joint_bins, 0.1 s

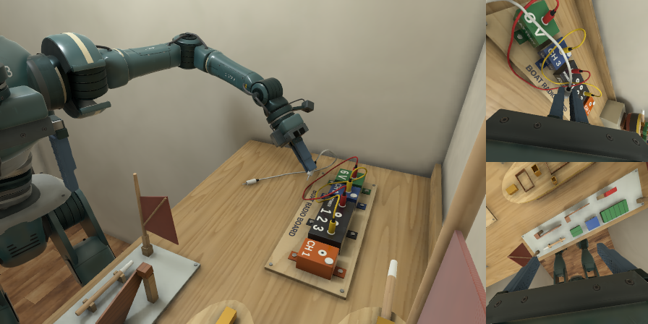R joints 109 18 -82 92 -71 103 -103, 416 -26 292, 0 0 -100, 0 -100 0, 110. L joints 80 97 -91 100 -91 35 -118, 471 533 116, 69 -4 -73, 61 -50 61, 12. Torso joints 409. Base. Camera 815 -73 516, -59 64 -49, 74 68 -1

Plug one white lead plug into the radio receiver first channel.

128 128 128 128 128 128 128 255 126 121 130 130 99 127 127 0 128 128 128 128
